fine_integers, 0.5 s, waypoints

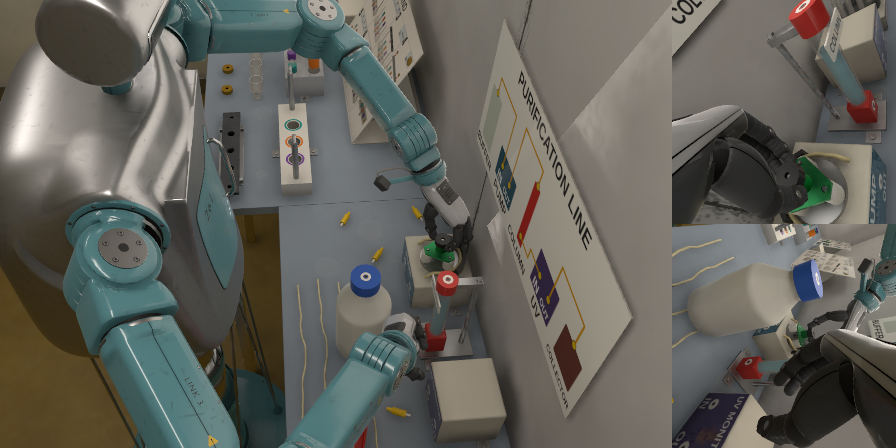R 431 -202 179, 47 -4 -88, 8 100 0, 36, tips 15 21 125, 21 72 126, 4 71 125. L 526 68 142, 0 1 -100, -72 69 1, 22, tips 15 -28 124, 21 -66 126, 4 -65 125. Base. Camera 252 -710 1146, 6 64 -77, 100 -8 1
43055,-20197,17859,1121,26534,-275,3555,1470,2129,12461,2147,7222,12553,403,7147,12504,52585,6758,14231,-12389,28869,108,2206,1494,-2813,12412,2114,-6573,12569,400,-6465,12540,0,0,0

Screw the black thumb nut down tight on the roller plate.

43019,-20216,17888,1122,26528,-268,3553,1476,2107,12460,2144,7229,12551,406,7153,12501,52586,6824,14313,-3206,31233,20,684,1558,-4107,12017,2092,-5552,12253,421,-6036,12349,-4,0,1
